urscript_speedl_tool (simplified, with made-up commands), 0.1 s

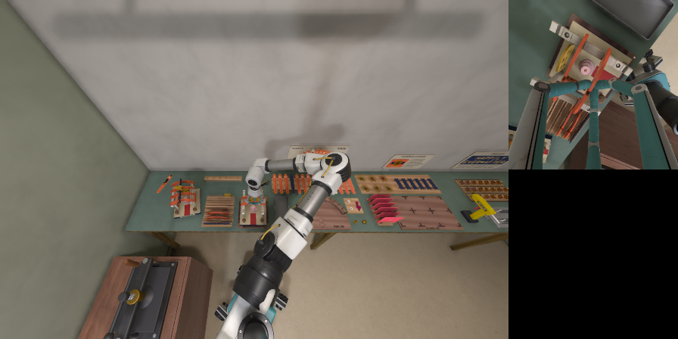R 1 972 467, 0 100 2, 0 2 -100, 0, tips 0 -9 199, 5 4 198, -3 4 199. Base. Head -59 53. Camera 1152, 0 80 60, 100 0 0

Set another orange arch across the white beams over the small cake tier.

speedl(in_tool([0.001, 0.001, 0.022, 0.00, 0.00, 0.00]), a=5)
rq_move(230)
set_thumb([0.000, 0.000, 0.000])
set_index([0.000, 0.000, 0.000])
set_middle([0.000, 0.000, 0.000])
set_base([0.000, 0.000, 0.00])
set_head([0.00, 0.00])
